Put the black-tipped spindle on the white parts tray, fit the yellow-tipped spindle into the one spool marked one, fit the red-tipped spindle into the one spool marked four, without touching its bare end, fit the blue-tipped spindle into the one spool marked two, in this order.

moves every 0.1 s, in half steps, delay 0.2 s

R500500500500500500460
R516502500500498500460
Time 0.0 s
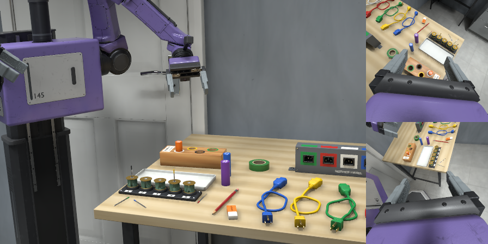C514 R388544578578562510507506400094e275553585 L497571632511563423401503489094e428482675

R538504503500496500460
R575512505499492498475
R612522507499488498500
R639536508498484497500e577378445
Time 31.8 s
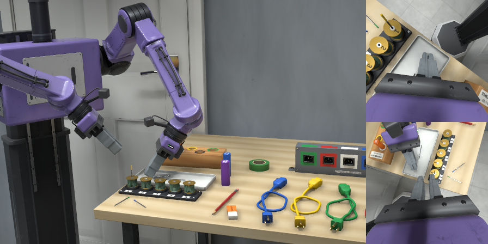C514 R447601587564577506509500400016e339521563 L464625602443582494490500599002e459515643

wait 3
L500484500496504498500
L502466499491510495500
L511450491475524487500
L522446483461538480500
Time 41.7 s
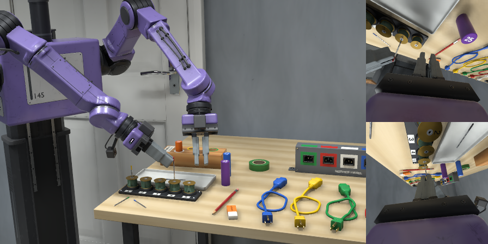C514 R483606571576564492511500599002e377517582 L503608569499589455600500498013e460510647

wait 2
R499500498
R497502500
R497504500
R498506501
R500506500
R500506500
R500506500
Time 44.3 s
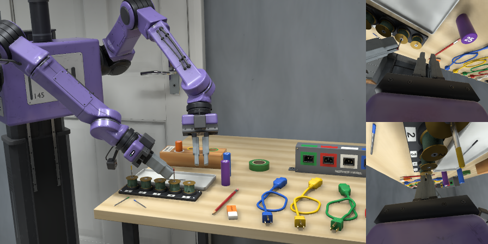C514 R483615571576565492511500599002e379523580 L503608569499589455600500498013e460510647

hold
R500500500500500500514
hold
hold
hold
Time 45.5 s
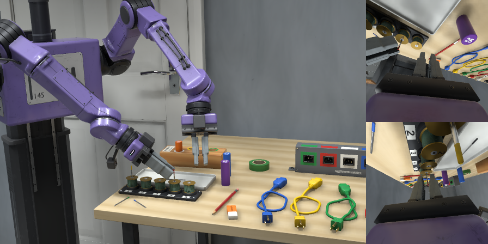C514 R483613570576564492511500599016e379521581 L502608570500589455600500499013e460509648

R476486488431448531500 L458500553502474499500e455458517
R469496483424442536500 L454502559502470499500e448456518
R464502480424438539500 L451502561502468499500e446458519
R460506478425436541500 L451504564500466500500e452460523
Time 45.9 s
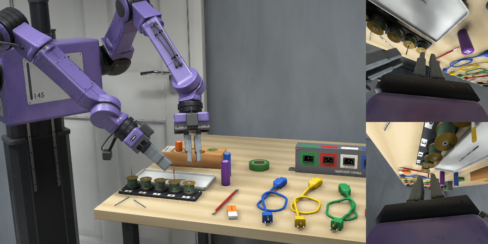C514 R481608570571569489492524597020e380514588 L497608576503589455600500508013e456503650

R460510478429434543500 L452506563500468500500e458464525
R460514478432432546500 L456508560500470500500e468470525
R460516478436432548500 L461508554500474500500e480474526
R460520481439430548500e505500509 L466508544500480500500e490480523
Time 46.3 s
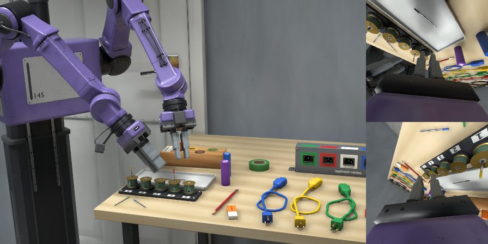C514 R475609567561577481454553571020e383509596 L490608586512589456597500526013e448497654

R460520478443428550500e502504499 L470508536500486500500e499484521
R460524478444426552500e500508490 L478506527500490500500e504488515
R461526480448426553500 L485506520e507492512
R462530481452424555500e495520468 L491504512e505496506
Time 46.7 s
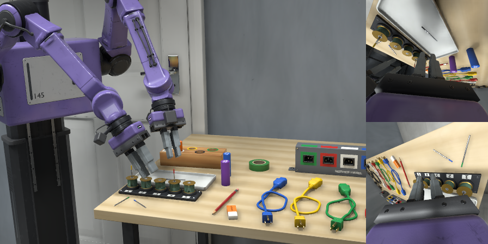C514 R469612564548584475420554527020e384509599 L484609593517589458593500538013e446493658

R465532481456424554500e497526464 Le502498503
R471534482462430552500e499530466
R476534486469438545500
R485530491477452536500
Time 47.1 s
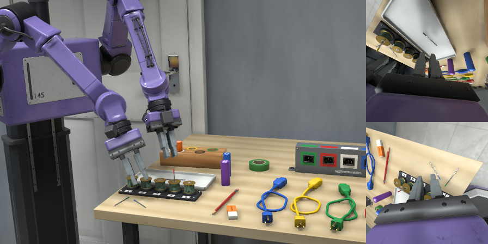C514 R463616561535588468407529479020e384511595 L482610596518589458592500540013e447492659

R492522496484464525500
hold
R497506500496490508500
hold
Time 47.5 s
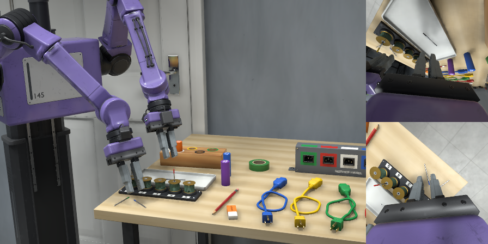C514 R460621559525590464414504449020e385516592 L482610596518589458592500540013e447492659

hold
hold
hold
R501508502
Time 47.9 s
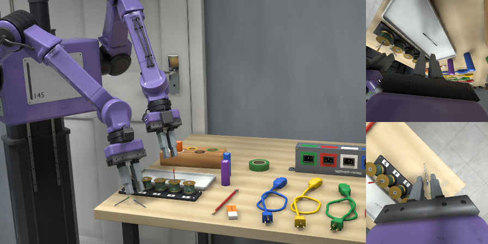C514 R460622559524590464416500445020e385516591 L482610596518589458592500540013e447492659

R502516503e503512495
R501524504e503518490
R500528503e503522488
R500526500e504520492 Le500500500
R500520500e505514496
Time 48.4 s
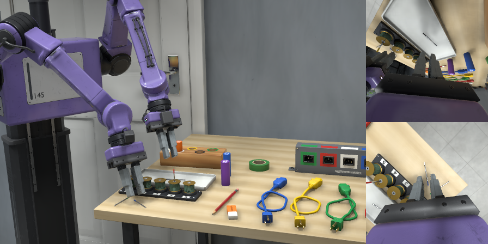C514 R460624559524590464416500445020e385518591 L482610596518589458592500540013e447492659

R500514500e504510499
Re503506500 Le503500500
R500504500
hold
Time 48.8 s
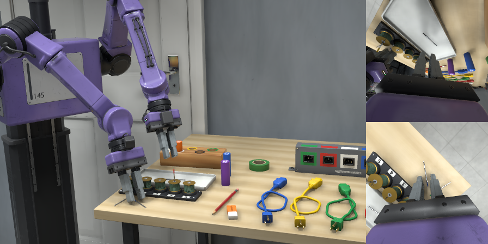C514 R460627559524590464416500446020e386521590 L482610596518589458592500540013e447492659

hold
hold
R500504500500500500497
R500504500500500500496
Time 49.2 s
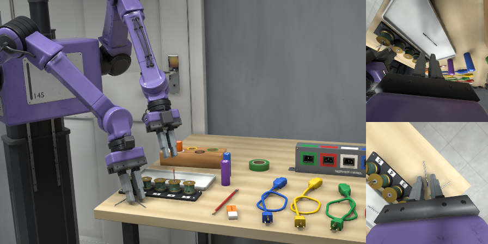C514 R460627559524590463416500446020e386521590 L482610596518589458592500540013e448492659

hold
R500504500500500500497
hold
R500504500500500500497
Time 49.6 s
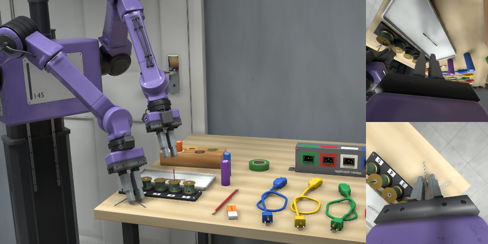C514 R460627559524590463416500446014e386521590 L482610596518589458592500540013e448492659

hold
R500504500500500500497
hold
R502504499500500500497
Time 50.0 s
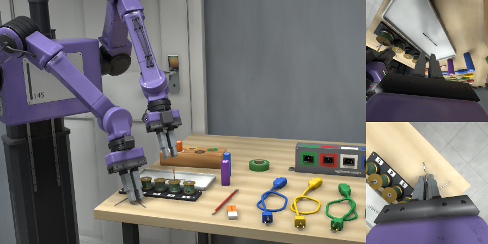C514 R460627559524590463416500446008e386520590 L482610596518589458592500540013e447492659

hold
hold
hold
hold
R502500499500500500496
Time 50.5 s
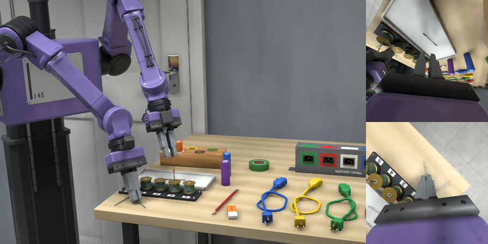C514 R460627559524590463416500446002e386520590 L482610596518589458592500540013e447492659

R502492499
R500482500
R500472500500500500508
R498468501
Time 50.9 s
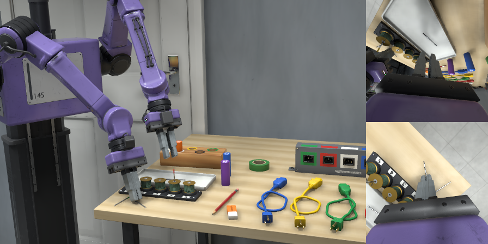C514 R460627559524590463416500446002e386520590 L482610596518589458592500540013e447492659

R498470501
R500478500
hold
R500494500
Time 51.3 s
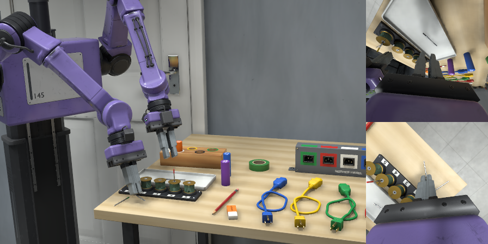C514 R460622559524590463416500446002e384518590 L482610596518589458592500540013e447492659

hold
R500498500
hold
hold
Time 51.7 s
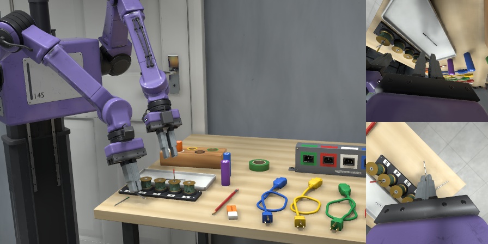C514 R460621559524590463416500446002e384517590 L482610596518589458592500540013e447492659

R501488502507508492500
R501476504516516485500
R502462509529528472500
R502456516543538464500
R503456520555544460500
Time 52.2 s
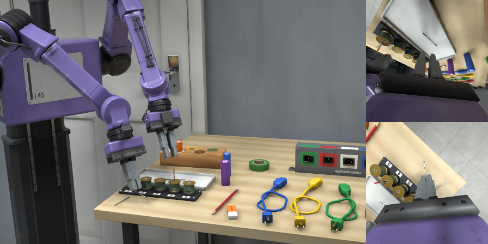C514 R460619560526590466414506450002e383516589 L482610596518589458592500540013e447492659

R507458525564548458500
R507462528568546460500
R508468529572544462500
R508470529575542466500
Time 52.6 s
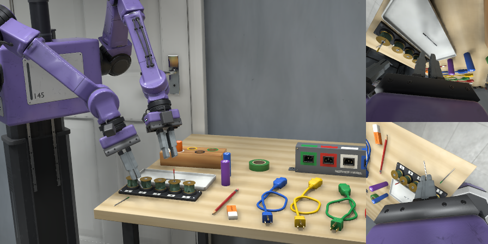C514 R461612563539590484409535477002e374512582 L482610596518589458592500540013e448492660

R506476531579540468500
R508478529582536474500
R507482528584534478500
R507484528586532483500
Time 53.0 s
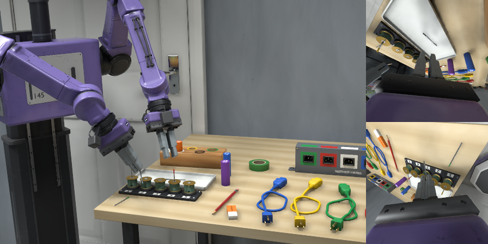C514 R462608568555583508417553516002e361518571 L482610596518589458592500540013e448492660

R507486528587530488500
R505490529591528493500
R507494528590526498500
R504500525586522503500
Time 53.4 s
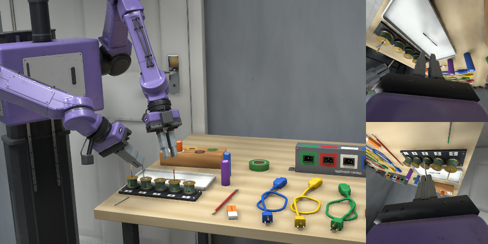C514 R463605573565569533427544552002e351533561 L482610596518589458592500540013e448492660

R506504521579520507500
R504506515562514508500
R503508510545510506500
R501506504525506503500
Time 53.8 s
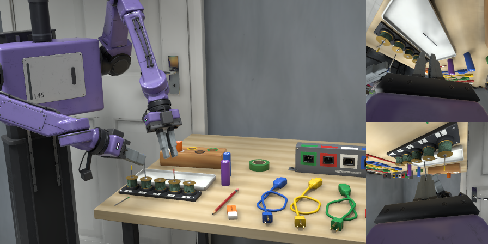C514 R464605576569550552435513575002e348547558 L482610596518589458592500540013e447492660

hold
hold
hold
hold
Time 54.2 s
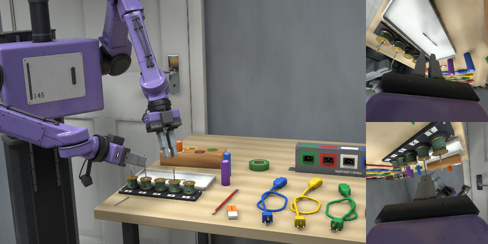C514 R464606577570544556437500578002e348553558 L482610596518589458592500540013e447492659

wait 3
R498500501
R500502503
R500504503
R500506503
R500506500
R500506500
R500508500
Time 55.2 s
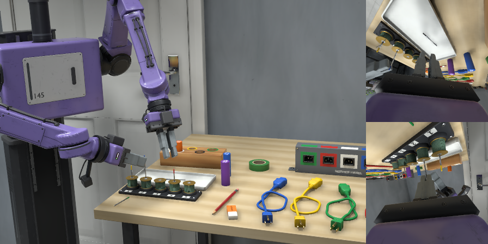C514 R464607577570543556438500578002e348553558 L482610596518589458592500540013e447492659

R500508500
hold
hold
hold
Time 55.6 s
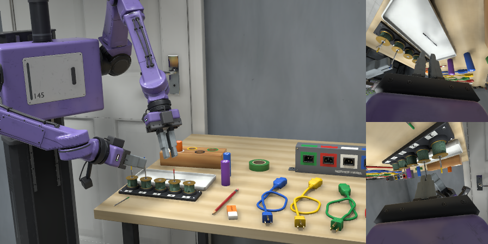C514 R464608577570543556437500578002e348554558 L482610596518589458592500540013e447492659

hold
R500504500
R500510500
R500518500
R498522501
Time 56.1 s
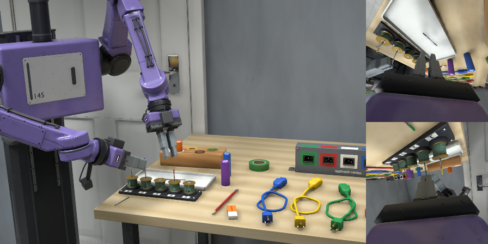C514 R464609577570544556437500578002e348554558 L482610596518589458592500540013e447492659

R498526501
R500526500
R500524500500500500508
R500520500
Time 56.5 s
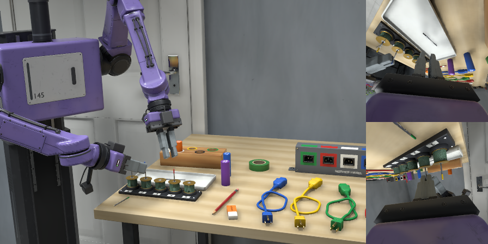C514 R464612577570543556437501578002e348556559 L482610596518589458592500540013e447492659

R500512500
R500506500
hold
hold
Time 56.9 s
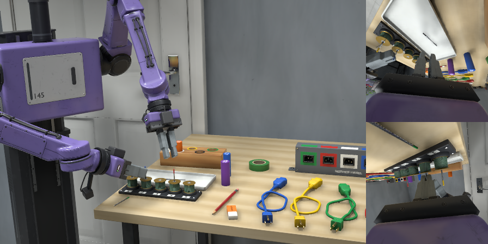C514 R464615577570543556437500578002e349558559 L482610596518589458592500540013e447492659

hold
R500500500500500500514
hold
hold
hold
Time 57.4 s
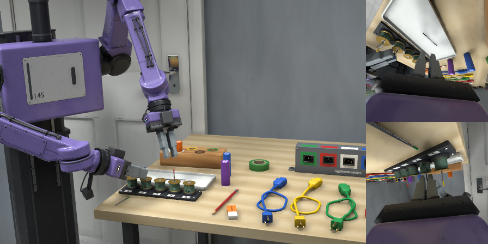C514 R464615577570543556437500578016e349558559 L482610596518589458592500540013e447492659

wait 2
R500484500 L498478507500498500540
R500464500 L494456518500498500540
R497434500 L484436538500500500529
R492412496 L473432557
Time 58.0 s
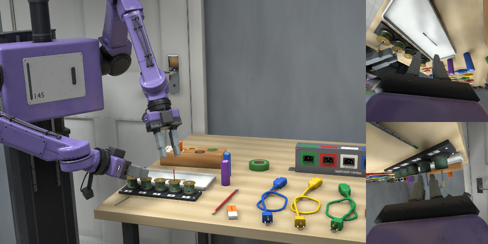C514 R464614577570543556437500578016e349558559 L482609596518589458592500540047e447492660

R476398483 L471450561
R457396468501500502540 L476472554
R440428453501500502540 L484490535
R431466445501498502540
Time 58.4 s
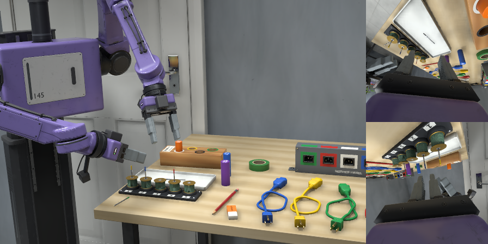C514 R462601576571544556438501578016e346551558 L479600604519589458592500540060e437486667

R439498451500498500510
R456512463
R474512480
hold
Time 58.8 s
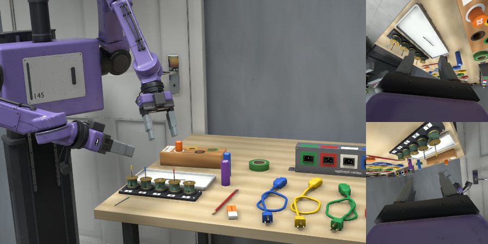C514 R452595568570544556438500578060e337546557 L477599607518589458592500540060e436484671

hold
hold
hold
hold
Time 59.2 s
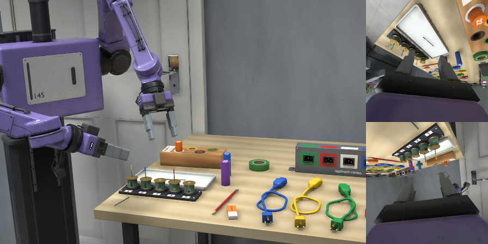C514 R450596566570544556437500578060e335547557 L477599607518589458592500540060e436484671

hold
hold
hold
hold
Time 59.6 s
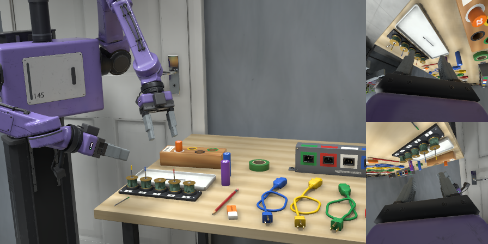C514 R450596566570544556437500578060e335547557 L477599607518589458592500540060e436484671

hold
hold
hold
hold
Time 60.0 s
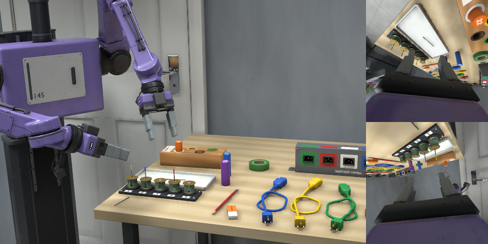C514 R450596566570544556437500578060e335547557 L477599607518589458592500540060e436484671

done
